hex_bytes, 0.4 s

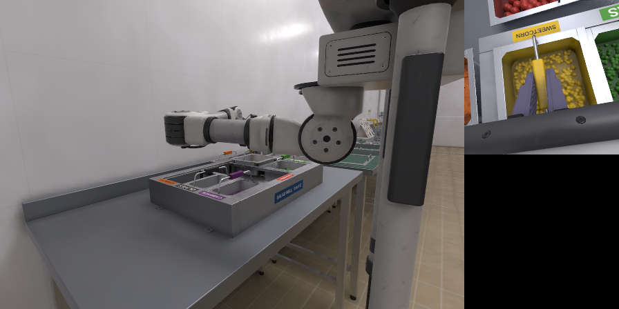R 101 174 1089, 45 74 51, 75 0 -66, 14. Base. Camera 312, 0 17 98, 100 2 0

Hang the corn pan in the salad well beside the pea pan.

7AF7EE86A800800800FFF800800800
